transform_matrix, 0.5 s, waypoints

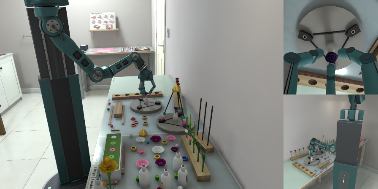R 92 510 108, 0 0 -100, -56 -83 0, 34, tips 0 -25 152, 22 13 152, -22 13 153. Base. Camera 1307 -66 620, -85 38 -36, 42 91 -3
matrix: 0.827 -0.562 0.003 0.092 -0.562 -0.827 -0.001 0.510 0.003 0.000 -1.000 0.108; gripper: 0.034; thumb: 0.000 -0.025 0.152; index: 0.022 0.013 0.152; middle: -0.022 0.013 0.153
base: 0.000 0.000 0.000

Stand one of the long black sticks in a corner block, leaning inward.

matrix: 0.954 -0.300 0.007 0.094 -0.300 -0.954 -0.001 0.513 0.007 -0.001 -1.000 0.108; middle: -0.022 0.012 0.153
